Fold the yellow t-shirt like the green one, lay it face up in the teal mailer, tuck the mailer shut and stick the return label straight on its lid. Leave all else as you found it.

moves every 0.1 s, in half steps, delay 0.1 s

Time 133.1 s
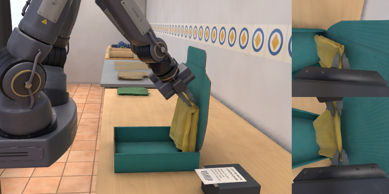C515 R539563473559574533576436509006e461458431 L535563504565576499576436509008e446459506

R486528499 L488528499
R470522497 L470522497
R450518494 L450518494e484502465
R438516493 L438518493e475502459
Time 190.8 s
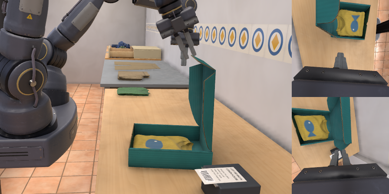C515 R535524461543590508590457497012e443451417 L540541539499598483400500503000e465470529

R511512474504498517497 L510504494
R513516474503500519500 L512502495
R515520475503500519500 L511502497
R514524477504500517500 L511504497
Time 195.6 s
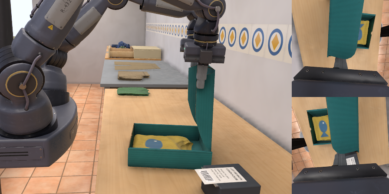C515 R543546462500599517600500497000e471464428 L548546522499599483400500502000e471476522

hold
hold
hold
R493498502 L492498498
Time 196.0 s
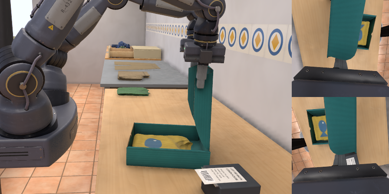C515 R543546462500599517600500497000e471464428 L548546522499599483400500502000e471476522

R487500501 L488500499
R481502501 L482502500e491492494
R477504502 L477504500e487488493
R470508503 L473504501
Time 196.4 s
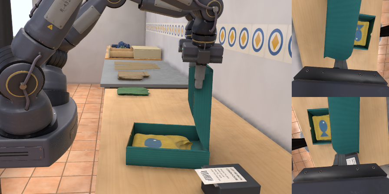C515 R541547462500599517600500497000e470463427 L546546522499599483400500503000e469475521

R468510504 L468506502
R466510504 L467508502
R464512503 L465510501
R464516503 L462512503
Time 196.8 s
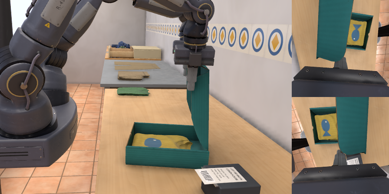C515 R534549463500599517600500497000e466460425 L539548523499598483400500503000e464469521

R464518503 L462512503
R467518502 L467514502
R467518502 L467516500
R467520502 L467516500
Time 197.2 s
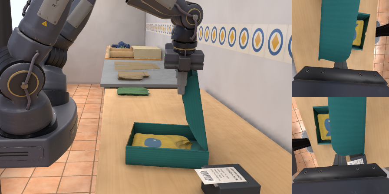C515 R528552463501599517600500497000e463459424 L532551523500598483400500502000e460466522

R468520504 L467516500
R468522504 L467518500
R468522504 L467520500e489492495
R472522503 L469520499
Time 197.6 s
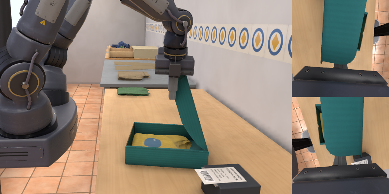C515 R521557464501599517600500497000e461457424 L526555523499599483400500503000e456463523

R472524503 L471522499
R472526503 L471522501
R472526503 L471522501
R474528504 L473524499
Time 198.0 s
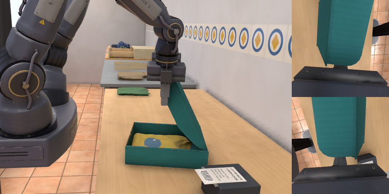C515 R516562464500599517600500497000e460457424 L520560524499598483400500502000e454462522

R476528504 L476524498
R479528503 L476526498
R481524503 L477524500
R483522502 L482520500
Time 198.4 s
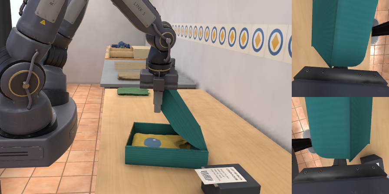C515 R511568465500599517600500497000e461457425 L515566523499598483400500502000e453461523

R485518500 L485516500
R490510500 L490510500
R496504501
hold
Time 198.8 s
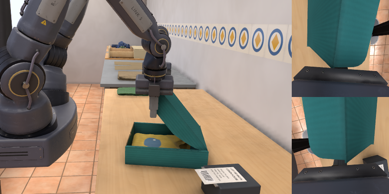C515 R508572465501599517600500497000e462458425 L512569524499598483400500502000e453461524

hold
R497494505 L499498498500502500500
R493488511500502500500e491496510 L499498498500504500500
R494486515500504500500 L498498500500504500500
R494488515500504498500 L498500500500504500500
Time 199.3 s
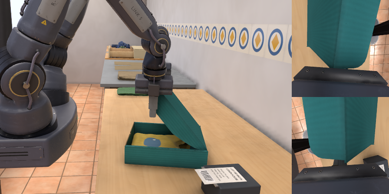C515 R508571466500599517600500496000e460457427 L512569524499598483400500504000e453461524

R497490512500504498500 L497500497500504500500
R500492508 L497500497500504500500
R503496505500502500500 L499502498
R505500503 L501506496
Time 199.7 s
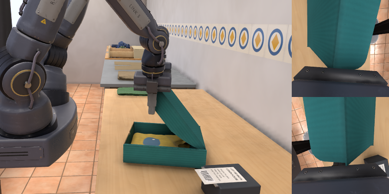C515 R507570468501599517600500494000e459457427 L512569524499598482400500506000e453461524

R510504500 L503510497
R512508501 L507512498
R512510501 L507514498502502500500
R510510500 L507516498
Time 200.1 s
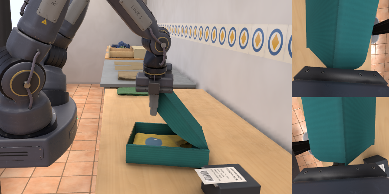C515 R509571468501599517600500493000e462458428 L513571524499598482400500506000e455462524

R508508500 L504516499
R506508500 L502514499
R504510499 L502514499
R504510499 L502516500e516512492
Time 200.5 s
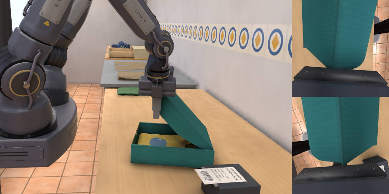C515 R511573468501599517600500493000e464459429 L514573524499598483400500507000e457463524

R502510499 L502518500e516512492
R502510499 L502516500e516512496
R500506498 Le511510499
L498506500
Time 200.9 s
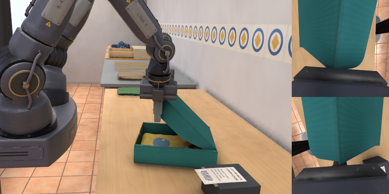C515 R512576467501599517600500493000e466460429 L515576524499598483400500507000e459465523

hold
hold
hold
R495498511500504498500 L502502500500504500500
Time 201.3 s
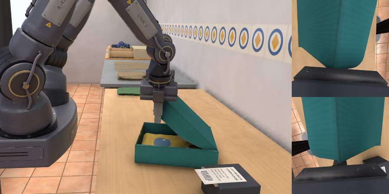C515 R512577467501599517600500493000e466461429 L516576524499598483400500507000e459465523

R495498519500506498500 L504502501500508500500
R496498517502504500500 L502502499
R500498510502502500500 L500502494
R498500508 L496504491
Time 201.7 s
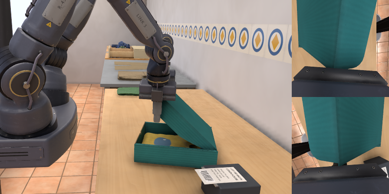C515 R512577469502598518599500490000e466461431 L516576525499598482400501510000e460466524

R496502507 L494506492
R492506506 L489508493
R488508507 L487512493
R486512507 L485516494
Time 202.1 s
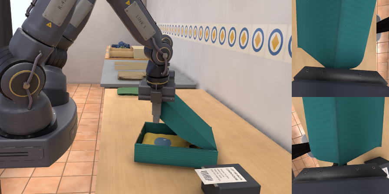C515 R511578470502598518599500490000e466461431 L515578525499598482400501510000e460466525

R484514506 L483518496
R484516506 L481520495
R484516506 L483520494
R486514507 L483518494
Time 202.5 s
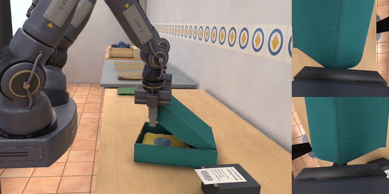C515 R508582470502598518599500490000e467461432 L513581525499598482400501510000e460466525

R486516507 L483518494
R484516506 L483520494
R486516507 L483520494
L487514495
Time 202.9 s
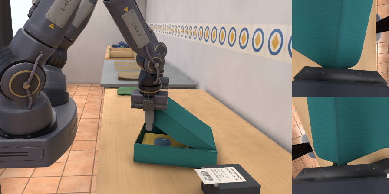C515 R505585470502598518599500490000e468462433 L510584525499598482400501510000e461467526

R497502505
hold
hold
R495502503 L493504494
R493506502 L491510496
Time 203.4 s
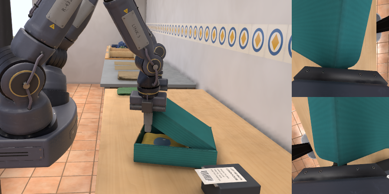C515 R505586470502598519599500490000e468463433 L509586525499598482400501510000e461467527

R489512501 L488514497
R489516503 L486518499
R487518503 L486520499e511508488
R487518503 L486520499e513510489
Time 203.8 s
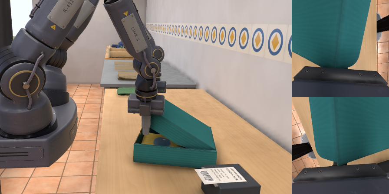C515 R503589470502598518599500490000e470464435 L507589526499598482400500510000e463468526

R489518503 L486520497e512510495
R489518503 L486522497
R489516503 L486522497
R489518503 L486520497
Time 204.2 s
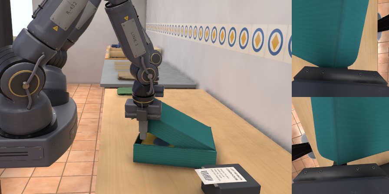C515 R501593470502598518599500490000e472465436 L506593526499598482400501510000e464469527

R489516503 L488518497
R491514504 L488518497
R493510504 L490514498
R495506503
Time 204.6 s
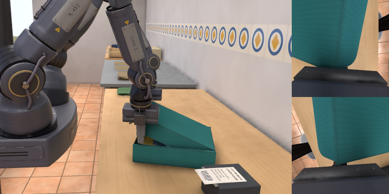C515 R499597471502598518599500490000e474467438 L504596526498598482401500510000e466471528

L497504497
hold
hold
hold
R498496485
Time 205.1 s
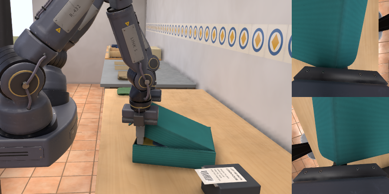C515 R499597471502598518599500490000e474468438 L504597526499598482401501510000e466471528

R495494472
R496492468
R494490474500500500510
R497480481498500500508
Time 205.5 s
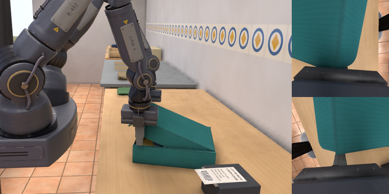C515 R498596465502598518599500490000e473466433 L504597526498598482401500510000e466471528

R498466485498500500513
R497452489500500500500
R499442489500500500520
R500440494e453470480
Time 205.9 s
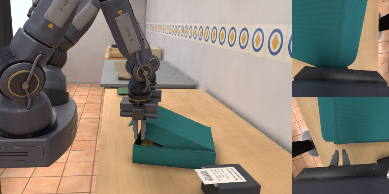C515 R498588463502598517599500490018e468462430 L504597526498598483401500510000e466471527

R501442496500500500508e456474485
R501448502496500499500e460480494
R502452509494500499509e462482503
R502456517493500496500e468486513
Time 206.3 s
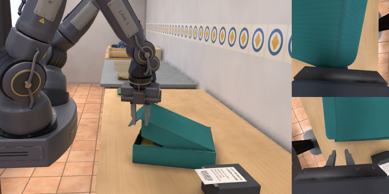C515 R499576463503599516599499490035e458456426 L504597526498598483401500510000e466471527

R504458524491502496508e473488518
R503466530491500496500
R504478532491500496505
R505490538493500496500
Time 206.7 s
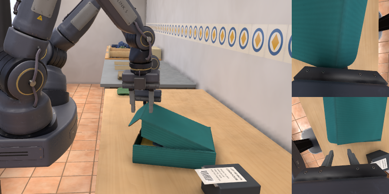C515 R500568468506599510599495490050e452454429 L504597526498598483401500510000e466471527

R506500549495500497504
R508504560495500497500
R508504566495500497505
R508506568495500497500
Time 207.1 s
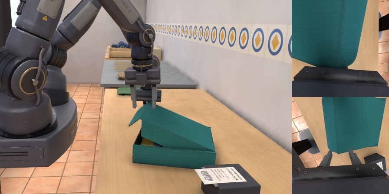C515 R502568481508600504599492490059e453456442 L504597526498598483401500510000e466471527

R507508562495500497505
R506508551495502497500
R503508536495502497500
R501512521497500497500
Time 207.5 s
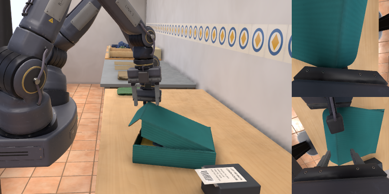C515 R503570492510599500599490489064e454459451 L504597526498598483401500510000e466471527

R500514508
R499518504
R500520502
R498524500
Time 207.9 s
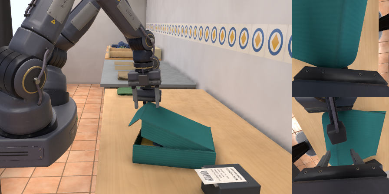C515 R504574494511599499599489490064e455462456 L504597526498598483401500510000e466471527

R498524500
R498514500
R498504500
hold
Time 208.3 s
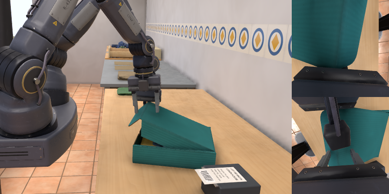C515 R504578494511599499599489490064e456463458 L504597526498598483401500510000e466471527

hold
R494504500500502498500
R491508504499504496500e484504521
R491508504500506494500
R493506504500506494500 L498498501
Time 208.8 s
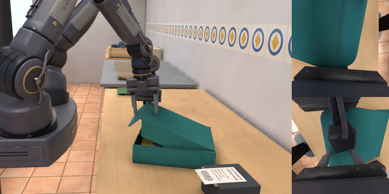C515 R503579495513599498598487488064e455463460 L504597526498598483401500510000e466471527

L501496513500502500500
L502496525500504500500
R499498498 L504492532500506500500
L505488530500506500510
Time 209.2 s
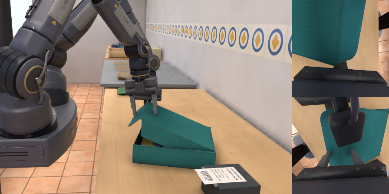C515 R502580495515599498598485486064e453464462 L504597530498598482401500512000e466472529

L507480529500504500508
L513472530502500500513
L519460530
L525452525500500500510
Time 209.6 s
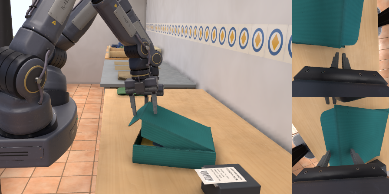C515 R502580495515599498598485486064e453464462 L507592536497598483401500514010e465471532

L529452517e492492498
L529458509500498500521e496496491
L529466501500488500500
L530474497500476500506
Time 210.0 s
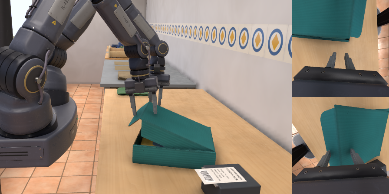C515 R502580495515599498598485486064e453464462 L513582540497598483401500513027e462469532

R498500500500500498500 L534476494498470500500
L537478491498468500507
R496502499499500498500 L539478491499468498500
R496502499499500496500 L539480491499468498507
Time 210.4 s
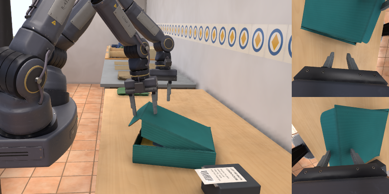C515 R502580495516599498598484486064e452464463 L522577539502598481401500488040e463469529

R496504499 L543480492498468500500
R496504499500500498500 L545482493498470500506
R499506498499500498500 L546486491498470500500e520518478
R498506500499500496500 L546490491500468500507
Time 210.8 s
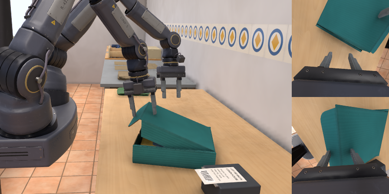C515 R502581496518598498597482486064e451464464 L530574538507598481405500468053e465471528

R498506500 L544492490500468500500
R496506499500500498500 L543494492499470498507
R496508501500500498500 L544496488497470497500
R496506501501500496500 L543500486497468497506
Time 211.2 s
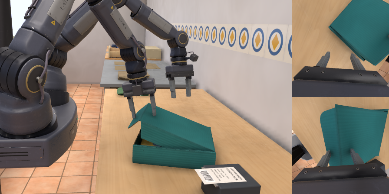C515 R502583496521598497597479486064e450465466 L541573535512598482417500445067e471476523

R498504500 L543502478497466495500
R496504499499500498500 L543504469497468495507
R498504500499500498500 L542504463499468496500
R498502500 L541508461499468496507
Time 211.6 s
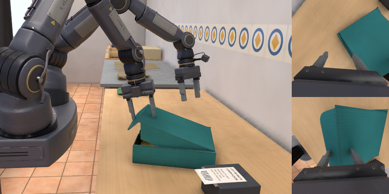C515 R501584496523597497596477486064e449465467 L550574531518597483431500428080e473479519

R499500498500500498500 L540510456497468495500
L541512452497468495506e515530456
L537514450497468495500e514532452
L534514449497470495500e512530462
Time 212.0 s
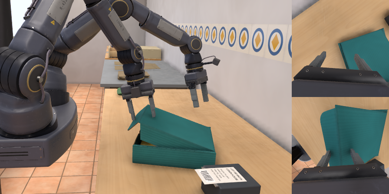C515 R501584496524597497596476486064e448465468 L559576521524596487450501414093e476485511

L520508468499480498500e507514498
R498498500 Le504496532
Le502486550
Le501488554
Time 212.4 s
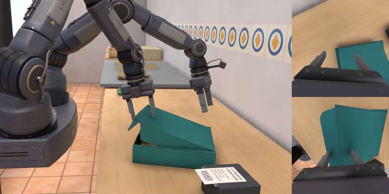C515 R501584496523597497596476486064e448465468 L563578516527596489461500408093e478487509

Le501494552
Le502498550
Le502500550
Le504502550
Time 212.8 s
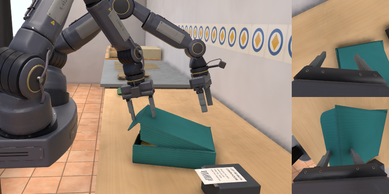C515 R501584496524597497596476486064e448465468 L563578516527596489461501408093e477485523

Le504506550
Le502510548
Le502514548
L505502489498494500507e507516529
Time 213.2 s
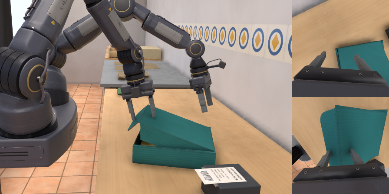C515 R501584496523597497596476486064e448465468 L563578516527596489460501408093e478486531

L520510470499482498500e516522487
L530524448499474498500
L534542430499476498500
L532556430500478498500
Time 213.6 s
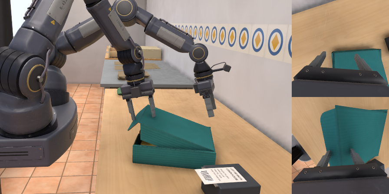C515 R501584496524597497596476486064e448465468 L568582509529595492473500404100e481490530

L526564438500480498500
L516560452500486500500
L505552472500494500500
L497540489e510530500
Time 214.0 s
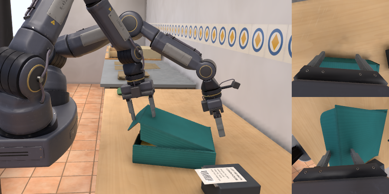C515 R501584496524597497596476486064e448465468 L573595497530595495485500401100e486503517

L491532496e507520514
L486528499e507514514
L482522500
L483514502
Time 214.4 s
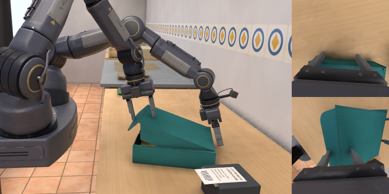C515 R501584496524597497596476486064e448465468 L571602496530595495485500401100e488507518

L489506501
hold
L498498500
hold
R500500500500500498497
R500502498500500492500
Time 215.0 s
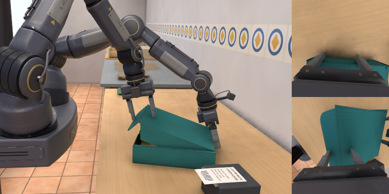C515 R501584496524597497596476486064e448465468 L569604496530595495485500401100e488506519

R500502498497500487500
R500504500498500485500
R500504498497500487500
R500504498497500487496
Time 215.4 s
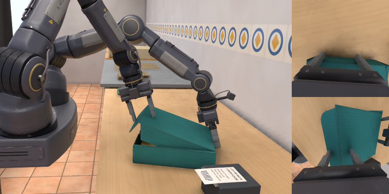C515 R502585496533594495593467487061e442467473 L569604496530595495485500401100e488506519

R500504498498500485494
R502504499500500485500
R502504499499500487500
R502504499499500487500
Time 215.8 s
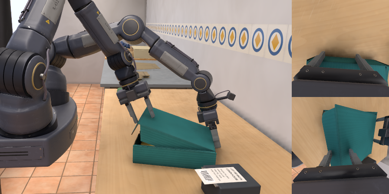C515 R502585496542591494590458487055e435469479 L569604496530595495485500401100e488506519

R500504498499500487497
R500502498499500489500
R502502499499500489497
R502504500497500489500 L498498500500500500500
